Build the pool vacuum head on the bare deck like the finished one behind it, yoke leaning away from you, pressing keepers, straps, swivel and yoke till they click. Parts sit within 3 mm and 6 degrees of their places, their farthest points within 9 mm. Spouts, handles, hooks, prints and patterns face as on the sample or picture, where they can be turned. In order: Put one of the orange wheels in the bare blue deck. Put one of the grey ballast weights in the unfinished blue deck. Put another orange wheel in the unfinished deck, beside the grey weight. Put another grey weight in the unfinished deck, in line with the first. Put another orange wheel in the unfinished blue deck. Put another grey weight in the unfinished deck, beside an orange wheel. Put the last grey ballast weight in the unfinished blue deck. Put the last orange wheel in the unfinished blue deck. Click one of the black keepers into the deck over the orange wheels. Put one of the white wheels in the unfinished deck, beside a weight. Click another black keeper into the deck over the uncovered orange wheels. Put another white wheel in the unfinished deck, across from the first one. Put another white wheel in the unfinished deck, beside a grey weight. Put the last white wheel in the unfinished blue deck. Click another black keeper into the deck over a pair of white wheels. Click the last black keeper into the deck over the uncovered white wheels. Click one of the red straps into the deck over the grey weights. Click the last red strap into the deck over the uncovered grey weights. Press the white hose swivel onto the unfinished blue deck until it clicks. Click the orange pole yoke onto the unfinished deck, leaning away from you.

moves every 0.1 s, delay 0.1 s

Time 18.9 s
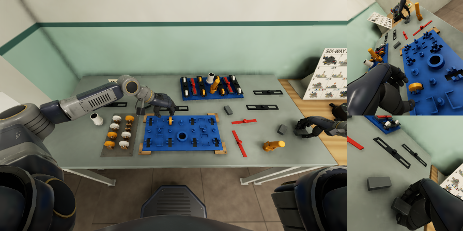C555 R659644330500600500495500600030t515522624i521567625m504567625r488568622l473572609e618585242 L486629346504600501403504478041t515481624i521425626m504426626r487426622l472424610e394575298 E500555

Rt500505500i500495500m500501500r500495500l500495500 L460497501499468501500
Rt500504499i500498499m500498499r500495500l500492500 L460499501499468500500
R499499499t501512497i500494498m500495499r500497499 L460499502499468500500
Rt501521494i500490496m500494498r500496499 L460499501499468501500
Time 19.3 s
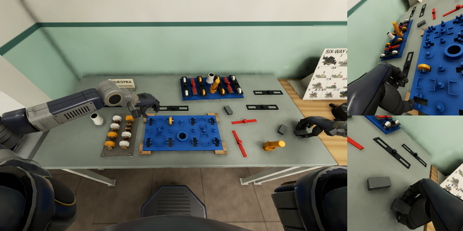C555 R659644330500600500495500600025t516524625i521564626m504565625r487563622l473564609e618585243 L467627347502600502428503431040t515481624i521425625m504426626r487425622l473423610e382568287 E500555

R499498499t501522493i499489496m500495498 L460500501499468501500
R499493499t501522493i499488496m501494498l500499500 L461500502499468500500e492507481
R498486499 L463499502499470500500e495505486
R491475500501497500500t500521494r501496499e504488493 L468499501499474500500
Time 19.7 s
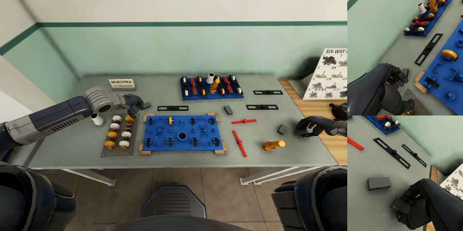C555 R659643330500600500495500600022t516527624i521564625m504564625r487562622l473561609e618585243 L449627348501600501469501405040t515481624i521425625m504426626r487425622l473423610e377570276 E500555

R480468501501493499500m500494498 L474500501500479500500
R463470503501487499500 L482500500500486501500
R447478504502481500500e499500490 L489500500500492501500
R439487505503478500500e498504493 L495500500
